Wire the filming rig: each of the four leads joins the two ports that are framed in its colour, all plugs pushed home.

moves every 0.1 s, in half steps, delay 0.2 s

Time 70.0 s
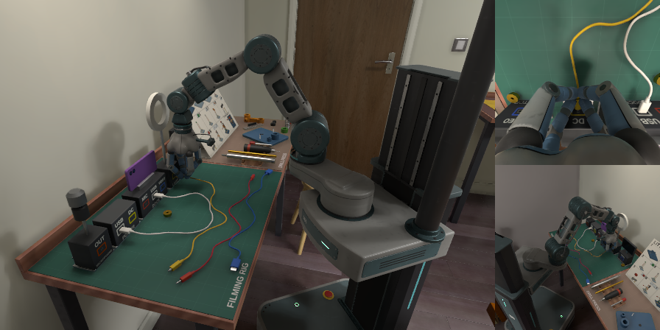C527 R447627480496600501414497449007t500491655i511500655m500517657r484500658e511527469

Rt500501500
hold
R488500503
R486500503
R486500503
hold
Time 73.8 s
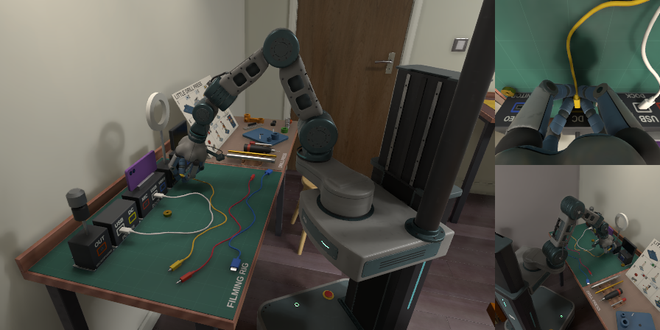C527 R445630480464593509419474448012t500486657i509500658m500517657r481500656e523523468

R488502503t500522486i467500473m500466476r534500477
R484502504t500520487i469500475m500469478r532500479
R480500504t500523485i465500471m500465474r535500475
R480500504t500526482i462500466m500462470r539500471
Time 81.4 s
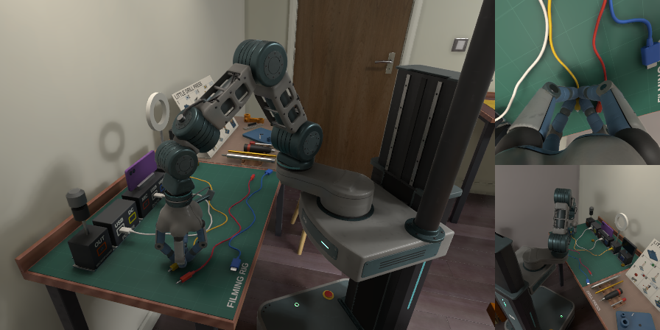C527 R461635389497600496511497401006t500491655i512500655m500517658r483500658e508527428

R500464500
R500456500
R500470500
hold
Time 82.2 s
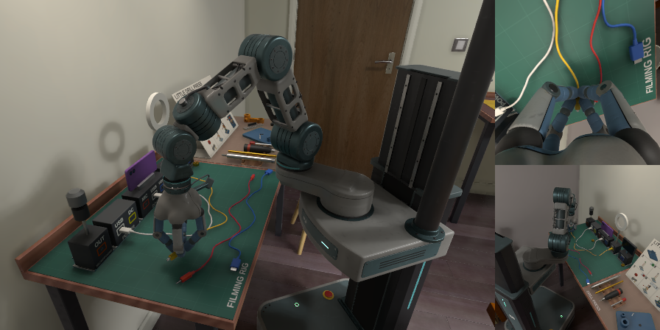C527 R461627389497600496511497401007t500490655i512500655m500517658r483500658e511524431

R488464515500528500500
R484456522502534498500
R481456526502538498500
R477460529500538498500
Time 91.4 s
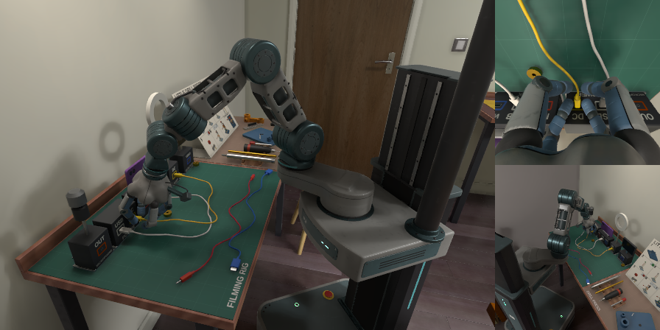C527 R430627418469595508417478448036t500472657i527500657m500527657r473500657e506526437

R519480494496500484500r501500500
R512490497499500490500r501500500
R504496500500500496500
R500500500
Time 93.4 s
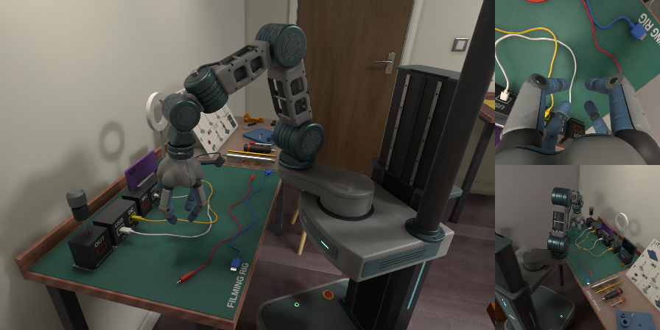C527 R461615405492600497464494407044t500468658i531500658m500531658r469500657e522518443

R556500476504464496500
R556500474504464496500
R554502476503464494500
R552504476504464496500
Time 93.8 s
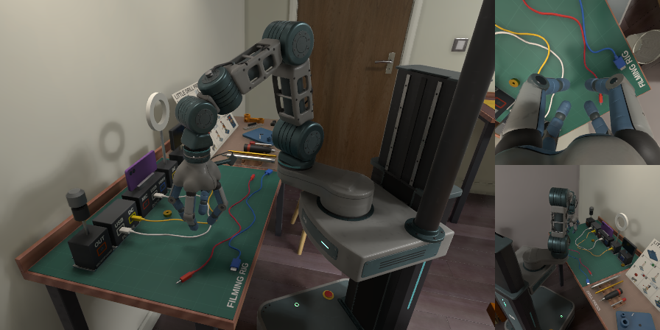C527 R473615400496600498490497401044t500468658i531500658m500531658r469500657e526517443

R550510479504464496500
R548514479504464496500
R544520479504464496500
R540528482506464497500
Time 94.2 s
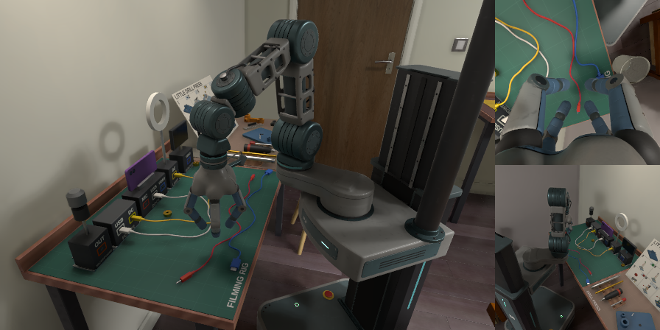C527 R484616396499600500517500401044t500468658i531500658m500531658r469500657e528517442

R535538486506466497500
R529544487504468498500
R521536492504474498500
R515526494502482500500e495508487
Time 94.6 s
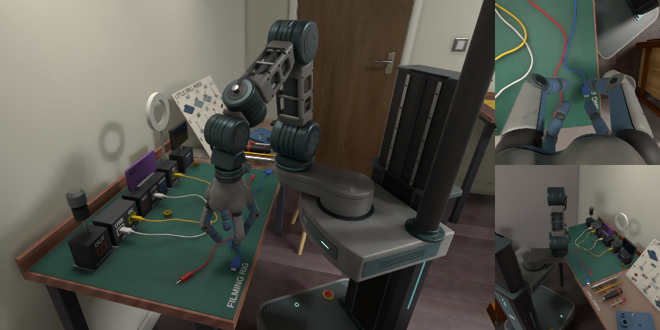C527 R493623392501600504542503409044t500468658i531500658m500531658r469500657e526517438

R508514497500490500500e498506496
Re500502498
hold
hold
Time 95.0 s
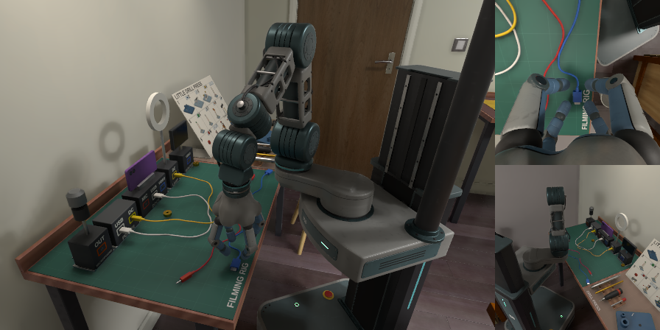C527 R495628391501600505552504415044t500468658i531500658m500531658r469500657e526518436

R500510500498500500500
R500522500496500500500
R500526502
R500524502498500500500
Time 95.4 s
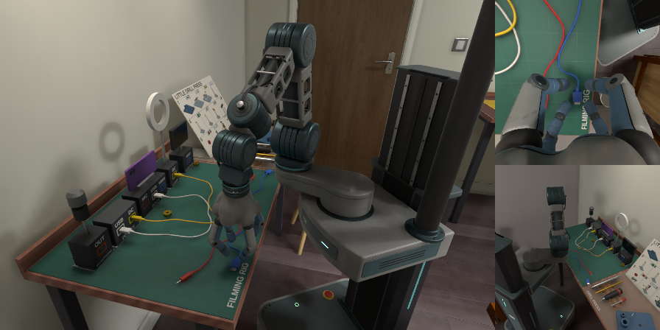C527 R495629391501600504552503415044t500468658i531500658m500531658r469500657e525518435

R500522500
R500520500t500506500i493500500m500493500r506500500
R500514500t500512500i487500500m500487500r512500500
R500508500t500512500r512500500
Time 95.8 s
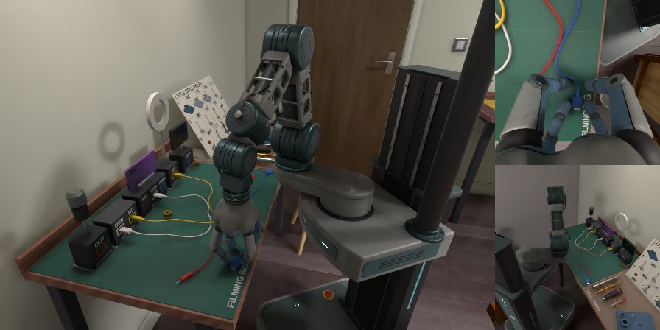C527 R495634391501600503552502415044t500468658i531500658m500531658r469500657e523519433

Rt500503499i495500498m500495498r504500498
R498502504t500501497i495500496m500492495r506500496
Rt500501497i495500495m500490494r509500494
Rm500490495
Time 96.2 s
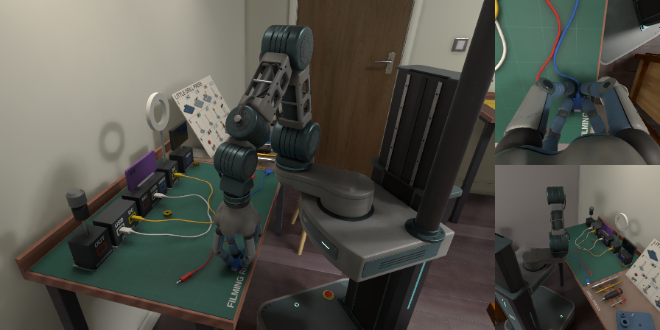C527 R495635391501600502553501415027t500479657i520500657m500525658r476500658e523519432

hold
Ri499500500
hold
hold
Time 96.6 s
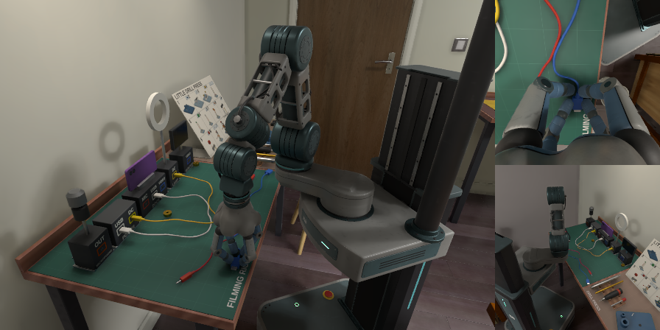C527 R495635391501600503552502415024t500480655i515500653m500523657r476500656e523519432

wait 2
R500498500
R500496500
R500494500
R500488500
R500478500
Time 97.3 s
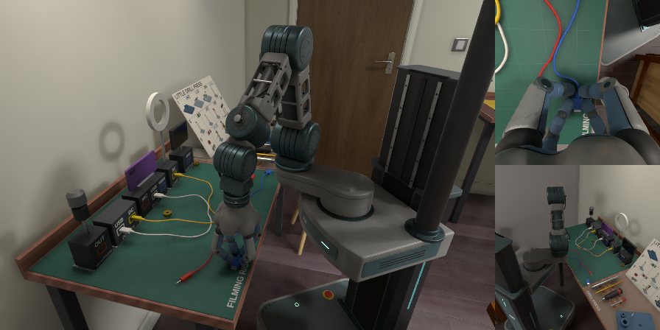C527 R495635391501600503552502415024t500480655i515500653m500523657r476500656e524519433

R500464500
R500458500
R500470500
hold
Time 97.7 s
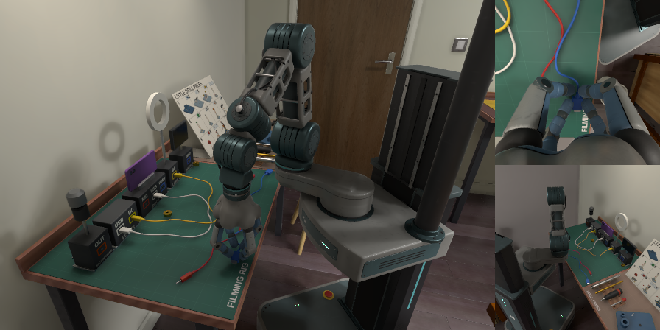C527 R495628391501600503552502415024t500480655i515500653m500523657r476500656e526518437

R500500500500500500500
hold
R500500500
hold
hold
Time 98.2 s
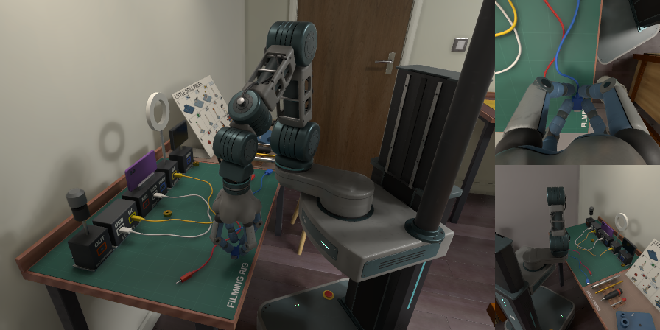C527 R495627391501600502552502415024t500480655i515500653m500523657r476500656e527518437

hold
R492500499500506500500
R484502500500514500500
R476502501498522500500
R470502501498530500500
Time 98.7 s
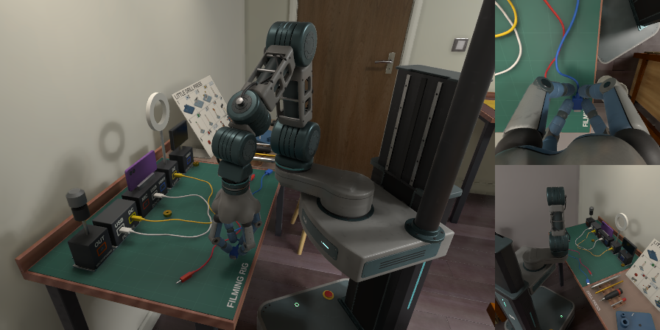C527 R494627391501600502548502412024t500480655i515500653m500523657r476500656e526518437

R462502500498534502500
R460504500498536502500
R462504500498536502500e486512498
R464502502498534500500e484512498
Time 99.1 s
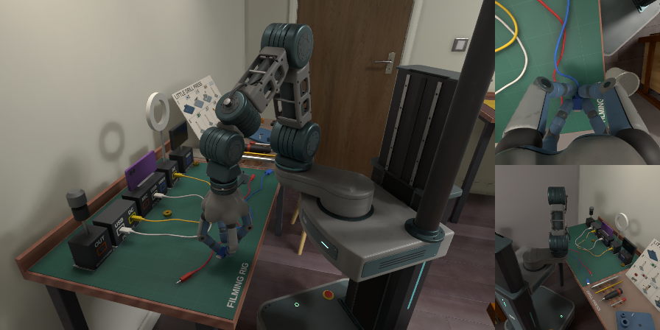C527 R486627391500600501526501404024t500480655i515500653m500523657r476500656e523519435

R472502501498526500500
R478502498498518502500
R488500499500510502500
hold
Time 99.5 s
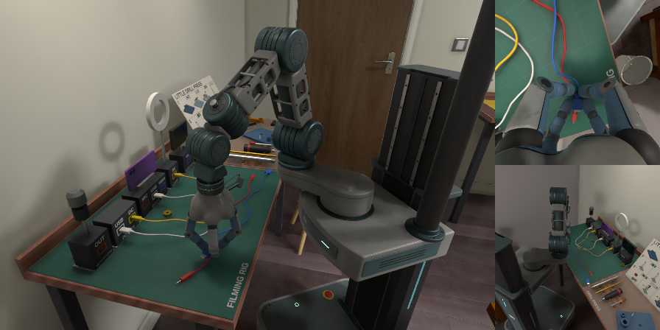C527 R480628391500600500506500400024t500480655i515500653m500523657r476500656e520521434

hold
hold
hold
R491502489
R480504478
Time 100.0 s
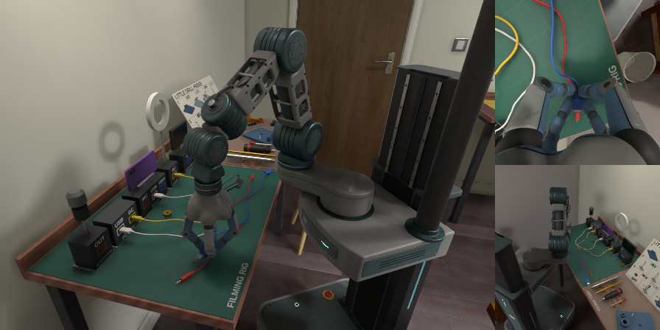C527 R479628391500600500505500400024t500480655i515500653m500523657r476500656e520521434

R473506469
R470506467
R470506465
R470508465
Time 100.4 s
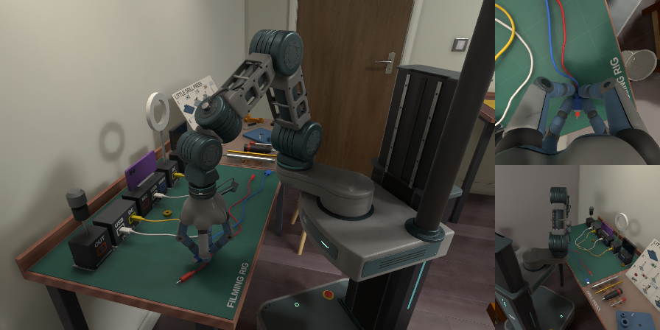C527 R475629386500600500505500400024t500480655i515500653m500523657r476500656e515523429

R475508471
R482510480r508500497
R489512489t500498501i503500501m500495498r505500498
R496514496498502502500t500493502i509500503m500501500r499500500
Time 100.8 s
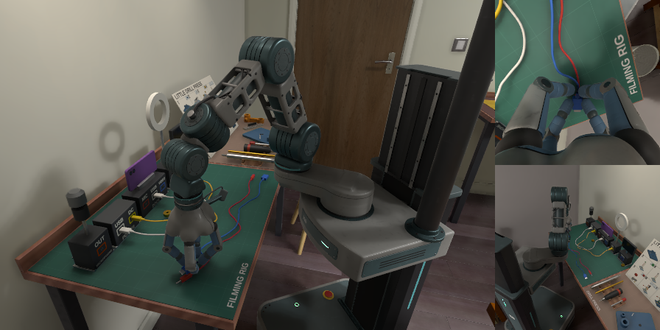C527 R469630380500600500505500400024t500480655i515500653m500523657r476500656e510525423

R500512500494502505500t500491503i513500504m500505501r495500501
R504506504491500507500t500492502i512500503m500506501r495500501
R504504504489500509500m500506501r495500501
R504504504491500509500m500503500
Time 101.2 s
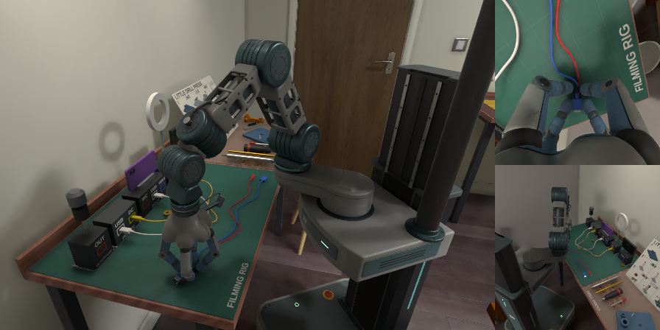C527 R469633379498600498504498400034t500473657i524500656m500526657r473500657e510526424

R504504504493500507500r499500500
R503502506493500507500
R505504506494500505500
R507502505496500502500
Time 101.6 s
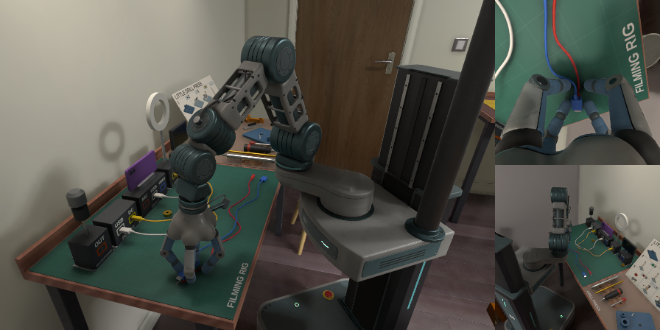C527 R469634379492599491505492400040t500470657i530500657m500530657r470500658e513524427

hold
R500500502
hold
hold
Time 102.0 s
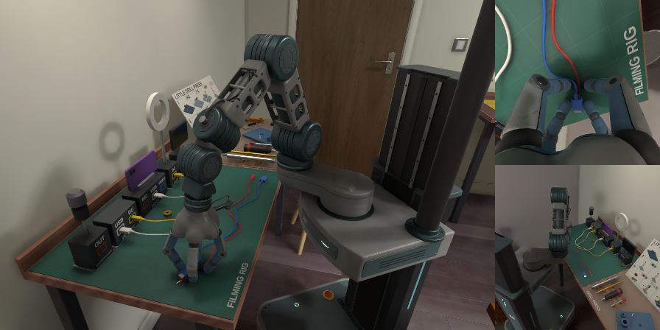C527 R470634380490599489505489401040t500470657i530500657m500530657r470500658e514524428

hold
R502500504500488500500t500498500i502500500m500501500r499500500
R503500508500478502500
R503498510500478500500
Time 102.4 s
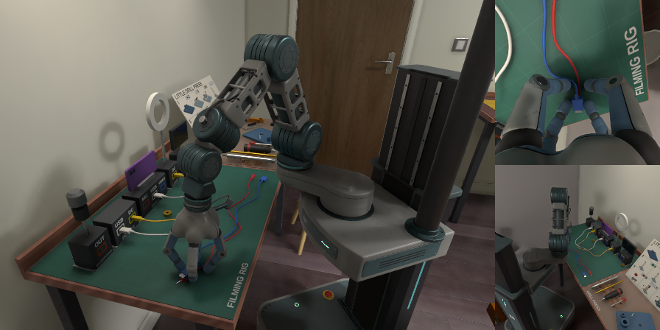C527 R470634380490599489506489401040t500470657i530500657m500530657r470500658e514524428

R505498508500484500500r499500500
R503500506500490500500
hold
hold
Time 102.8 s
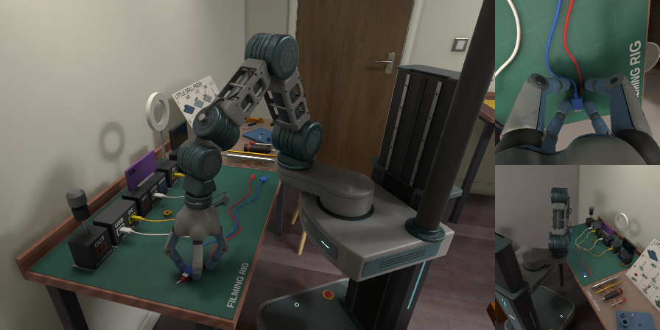C527 R471634382491599488520489403043t500469657i532500657m500531657r469500658e515523430

hold
R496500500500486500500
R494500503498472500500
R495500507496470502500
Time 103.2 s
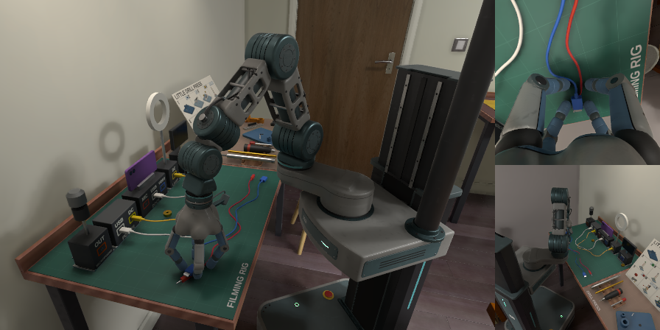C527 R471634382492599487522489403043t500469657i532500657m500531657r469500658e514524430

R499500510496474502500
R503500512498484502500
R505500512498494500500
R505500508498498500500
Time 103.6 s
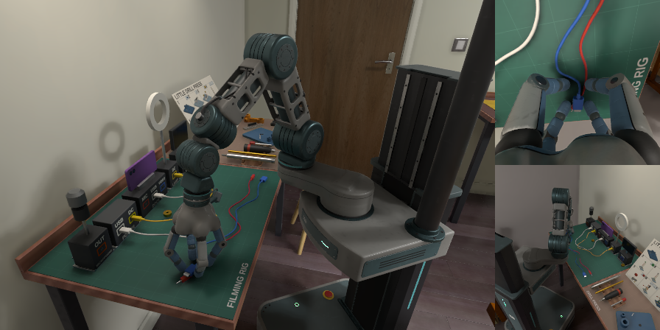C527 R470634384494598484541488410043t500469657i532500657m500531657r469500658e514523433

R502500504
hold
hold
R502502504498502500500t500512500i489500500m500488500r512500500
